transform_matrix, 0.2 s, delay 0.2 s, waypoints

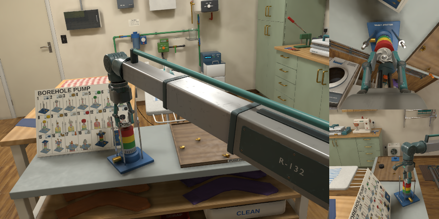R 808 454 175, 0 0 -100, 45 -89 0, 41. Camera -205 356 581, 94 -5 -35, -9 -99 -8
matrix: 0.892 0.453 0.000 0.808 0.453 -0.892 -0.003 0.454 -0.001 0.003 -1.000 0.175; gripper: 0.041

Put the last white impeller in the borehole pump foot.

matrix: 0.890 0.456 0.009 0.808 0.456 -0.890 0.002 0.454 0.009 0.002 -1.000 0.172; gripper: 0.051
